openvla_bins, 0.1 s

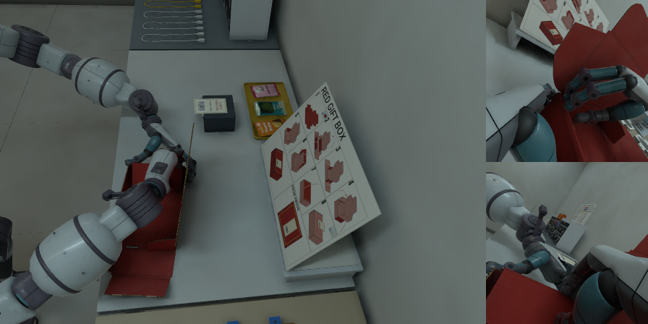R -215 30 1074, 6 20 98, 27 -95 18, 30, tips 21 33 153, 30 82 155, 6 84 155. L -261 37 1114, -22 93 -31, -97 -25 -6, 119, tips 21 39 134, 30 -156 134, 6 -154 137. Base. Camera 953, 8 -63 -77

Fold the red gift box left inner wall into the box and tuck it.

128 129 128 128 128 128 60 128 128 128 128 129 128 128 128 128 128 128 128 128 128 128 255 128 127 130 128 129 129 128 128 128 128 128 128
